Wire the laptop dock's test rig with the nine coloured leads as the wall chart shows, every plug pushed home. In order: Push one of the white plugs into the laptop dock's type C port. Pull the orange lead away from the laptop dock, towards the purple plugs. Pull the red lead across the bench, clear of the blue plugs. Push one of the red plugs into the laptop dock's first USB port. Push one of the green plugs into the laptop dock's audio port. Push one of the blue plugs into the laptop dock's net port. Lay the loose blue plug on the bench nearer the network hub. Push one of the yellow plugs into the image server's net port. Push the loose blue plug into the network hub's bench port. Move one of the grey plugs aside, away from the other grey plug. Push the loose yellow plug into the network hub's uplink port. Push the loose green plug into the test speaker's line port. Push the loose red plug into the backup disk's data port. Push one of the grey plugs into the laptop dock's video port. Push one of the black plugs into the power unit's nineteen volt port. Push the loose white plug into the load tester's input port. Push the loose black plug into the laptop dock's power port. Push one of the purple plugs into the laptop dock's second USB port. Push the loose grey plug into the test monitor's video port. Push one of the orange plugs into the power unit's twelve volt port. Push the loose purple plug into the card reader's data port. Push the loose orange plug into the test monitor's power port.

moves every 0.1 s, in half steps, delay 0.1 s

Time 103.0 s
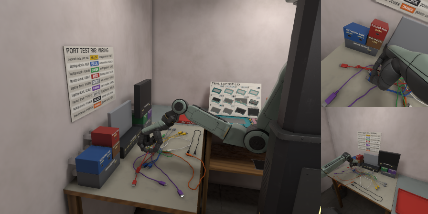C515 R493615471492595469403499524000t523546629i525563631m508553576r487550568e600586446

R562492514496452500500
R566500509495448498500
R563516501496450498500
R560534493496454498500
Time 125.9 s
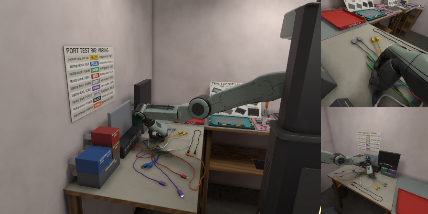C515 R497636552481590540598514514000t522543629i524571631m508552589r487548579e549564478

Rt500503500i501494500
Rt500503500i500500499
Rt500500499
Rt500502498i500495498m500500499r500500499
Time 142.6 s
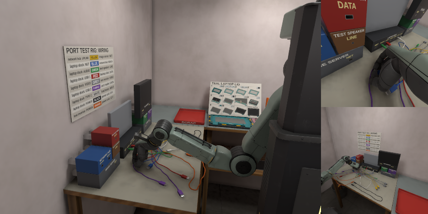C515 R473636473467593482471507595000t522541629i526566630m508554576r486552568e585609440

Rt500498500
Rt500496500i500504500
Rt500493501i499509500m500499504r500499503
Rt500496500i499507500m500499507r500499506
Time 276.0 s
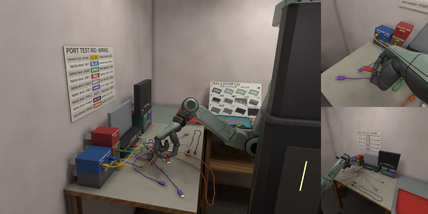C515 R508615456503591459400506506000t522546629i525564631m508554576r487551568e611603467

R458476510504558502500
R458478510502560501500
R458480510502560501500
R457480507502560501500
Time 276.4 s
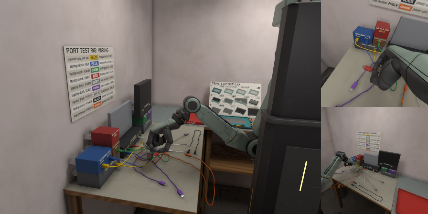C515 R497609459483592464416506554000t522546629i525564631m508554576r487551568e608603464

R457478507502558501500
R457480509503558499500
R457482509503560499500
R457482507503560499500
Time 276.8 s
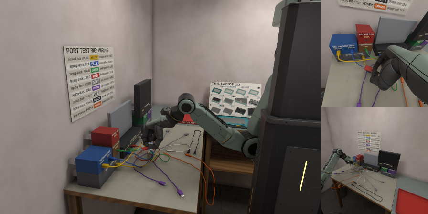C515 R486605461469592475449506586000t522546629i525564631m508554576r487551568e597599460

R457482507501558498500
R455484509501558498500
R455486509503560499500
R454486510502560501500
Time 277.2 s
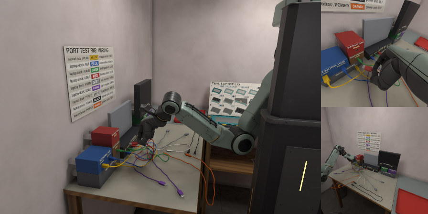C515 R477602464462592489486506599000t522546629i525564631m508554576r487551568e582591453

R457488509500556500500
R459492508501548498500
R466494509501538498500
R475496507500522500500
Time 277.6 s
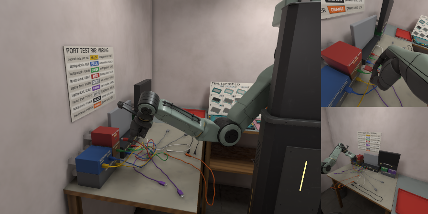C515 R468600466461592504523505597000t522546629i525564631m508554576r487551568e566578449

R485498504500508500500
R493500501500502500500
Rt501507496i501493496r500501499
Rt501505497i501495497
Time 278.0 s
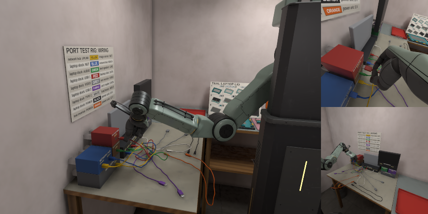C515 R466600467461592506527505596000t522546629i525565631m508554576r487552567e563576449

hold
R500500500497500501500
R497500503490498498500
R491500505484496493500
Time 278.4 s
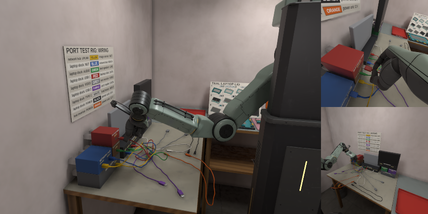C515 R466600467462592503527508596000t522546629i525564631m508554576r487552567e563576449

R489498506485496494500
R487498505491498496500
R488500503
R488498501
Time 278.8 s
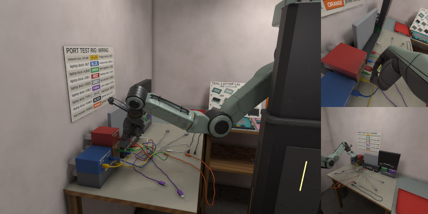C515 R463600468465594495525515596000t522546629i525564631m508554576r487552567e559572452

R491498500
R495500502t501506497i501494497
Rt501507497i501493496
Rt502508496i502492495
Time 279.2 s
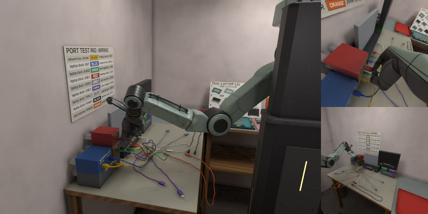C515 R462600468465594495525515596000t521546629i525565631m508554576r487552567e559572452

R496498500501500503500t502511494i502489493r500499501
R491498500504498506500t503518490i504483489m500499501r500499502
R486496502505496509500t504523486i505478484r500499501
R481496503503498508500t505523485
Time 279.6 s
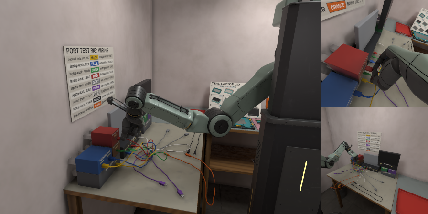C515 R462600468462592497524513596000t521548629i525565632m509553577r487551568e560573451

R479498502t505523485i506476483m500501499r500500499
R479498502
Rr500501499
hold
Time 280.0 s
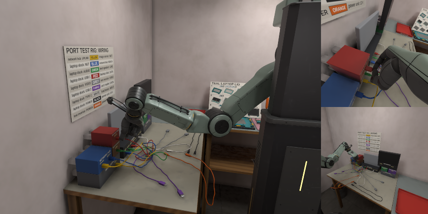C515 R461600468461592497524513596000t521548629i525565632m508554576r487552567e559572451

R484498502
hold
hold
R493498501t504521486i505478484m500499501r500499501
R500498500500500500500t503509493i503490491m500499506r500498505
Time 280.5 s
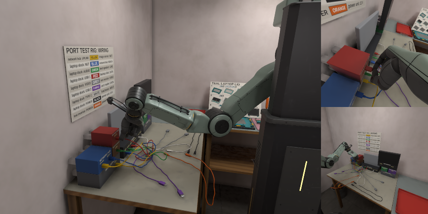C515 R461600468461592497524514596000t521548629i525565632m509554577r487551568e560573451

R502500501t501495499i500504497m500499507r500500508
Rt500490500i498510499m499499510r500498510
R503494503t500489501i498511500m499499509r500498508
R509494510499500502500t500493501i498506501r500498504
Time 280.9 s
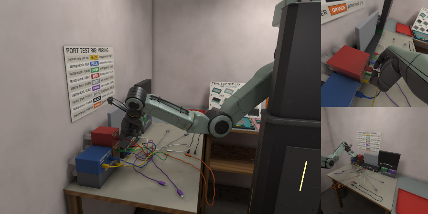C515 R461599469461592497524514596007t522538629i524575630m508552589r487549579e560573451

R522492534498504504500t500498500
R538490563500510504500t500501500i500499500
R548496584501518507500t500501500
R551504599500526509500
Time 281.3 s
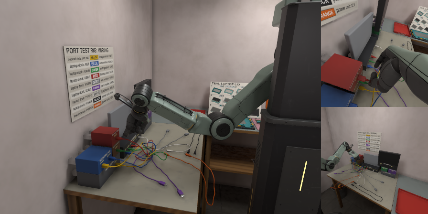C515 R468598481457590500531515594007t522537629i524575631m508552590r487548580e565579457

R552512601501534507500
R550518601503536508500
R546524599504538506500
R546528599503540503500
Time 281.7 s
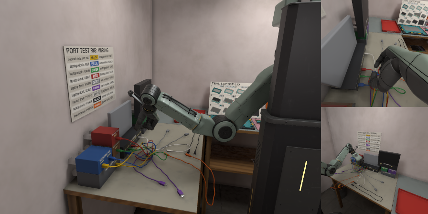C515 R480602507453587515557517581007t522538629i524575631m508552590r487548580e571584465

R546532599503540503500
R547534597502540501500
R545536596502540501500
R545538596503540499500
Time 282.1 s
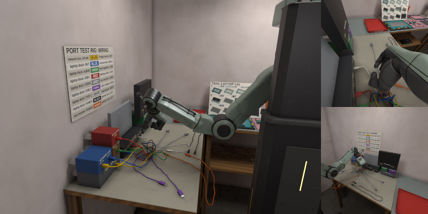C515 R490609527458586528576517563007t522538629i524575631m508552590r487548580e573584474

R546540594501540498500
R546540594499540497500
R548540595497540497500
R548542595495540496500
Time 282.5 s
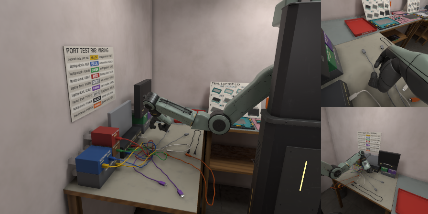C515 R502620551472588539593516533007t522538629i524575631m508552590r487548580e571581484

R548542595495538498500
R547540591495536498500
R541532575496530498500
R530524557496522498500
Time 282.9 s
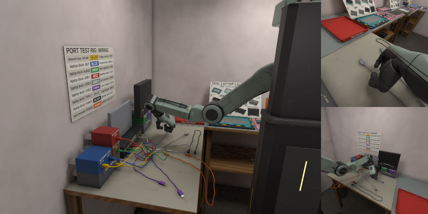C515 R511627568482589541598515510007t522538629i524575631m508552590r487548580e567573498

R517514531
R506506511500502500500
hold
hold
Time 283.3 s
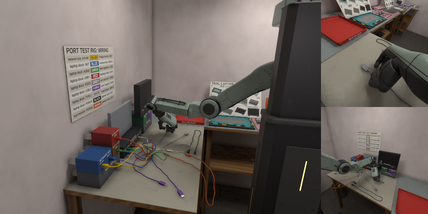C515 R513630572485590541599515505007t522538629i524575631m508552590r487548580e566570501

hold
hold
R500506504
R500512511501502498500
R498518514
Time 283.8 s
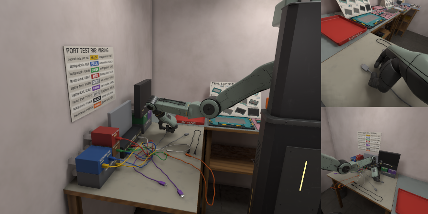C515 R513631573486590542599514504007t522538629i524575631m508552590r487548580e565568502

R497522516
R500522515
R499518513
R499512508
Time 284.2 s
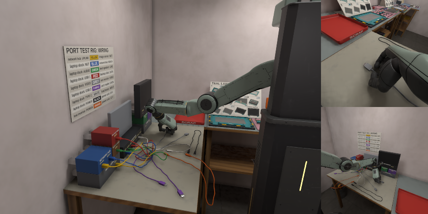C515 R513636576486590542599514504007t522538629i524575631m508552590r487548580e563563505

R500506504
hold
hold
R499502502t500502500i500497501
Rt500504500i500496501
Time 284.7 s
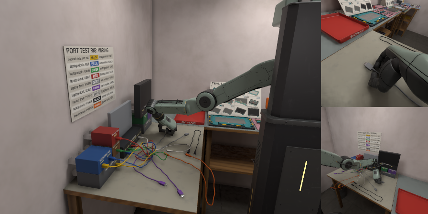C515 R513636577486590542599514504007t522538629i524574630m508552590r487548580e562562506

Ri500496500
Rt500503500i500495500
Rt500503500i501495500
R500502500t500503500i501495500
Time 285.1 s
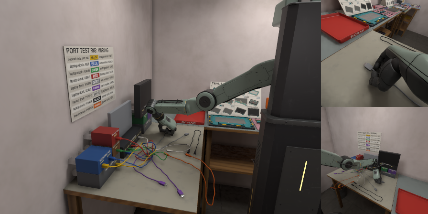C515 R513637577486590542599514504000t522542629i525568631m508552590r487548580e562562506

Rt500504500i501495500
Rt500504500i500495500
Rt500504500i500498500
Rt500501500i500501500
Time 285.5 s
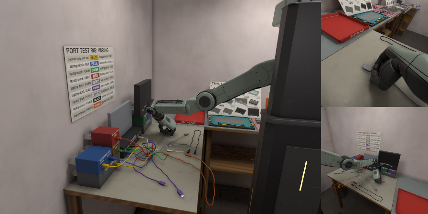C515 R513637578486590542599514504000t522545629i525564631m508552590r487548580e562562506

Rt501504498i501496498m500501499r500500499
Rt501507496i501492496m500500496r500500497
Rt502510494i502490494r500500496
Rt501508495i501491495m500500496r500500496
